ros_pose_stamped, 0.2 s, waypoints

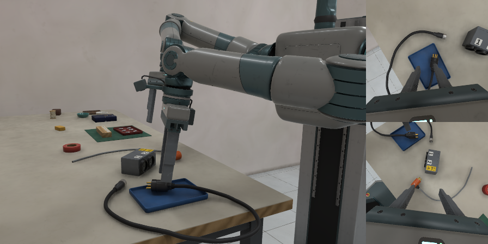R 463 -323 128, 30 20 -93, 55 -83 0, 82. L 639 -39 64, 13 -7 -99, -47 -88 0, 45. Camera 1017 527 317, -59 -78 -19, -80 60 1
right_pose: {position: {x: 0.4627, y: -0.3227, z: 0.1281}, orientation: {x: -0.941, y: -0.283, z: -0.177, w: 0.054}}
right_gripper: {position: 0.0819}
left_pose: {position: {x: 0.6392, y: -0.0386, z: 0.0644}, orientation: {x: 0.967, y: -0.243, z: 0.070, w: 0.019}}
left_gripper: {position: 0.0445}

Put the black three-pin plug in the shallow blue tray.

right_pose: {position: {x: 0.4625, y: -0.3228, z: 0.1281}, orientation: {x: -0.941, y: -0.283, z: -0.177, w: 0.054}}
left_pose: {position: {x: 0.6332, y: -0.0355, z: 0.1144}, orientation: {x: 0.967, y: -0.244, z: 0.068, w: 0.018}}
